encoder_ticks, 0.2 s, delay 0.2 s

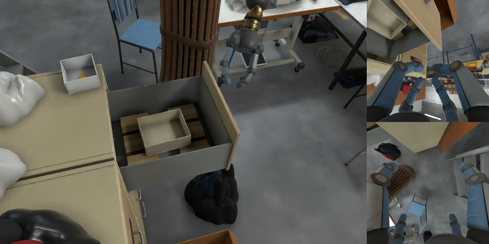R joints -32 116 72 111 63 98 -158, 534 -456 1662, 7 4 -100, -28 -96 -6, 195, tips 0 -110 179, 109 0 179, 0 109 179, -109 0 179. L joints 101 109 -111 135 37 -36 33, 572 554 1403, 70 12 -71, -62 59 -52, 36, tips 0 28 179, 28 0 179, 0 -28 179, -27 0 178. Torso joints 692. Camera 1273 740 2091, -53 -29 -80, -50 87 2
1685,3372,2865,3307,2769,3161,255,195,0,-110,179,109,0,179,0,109,179,-109,0,179,3195,3286,780,3582,2473,1640,2428,36,0,28,179,28,0,179,0,-28,179,-27,0,178,692

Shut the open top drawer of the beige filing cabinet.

1685,3372,2865,3308,2770,3161,255,195,0,-110,179,109,0,179,0,109,179,-109,0,179,3223,3229,680,3487,2409,1798,2304,36,0,28,179,28,0,179,0,-28,179,-27,0,179,692
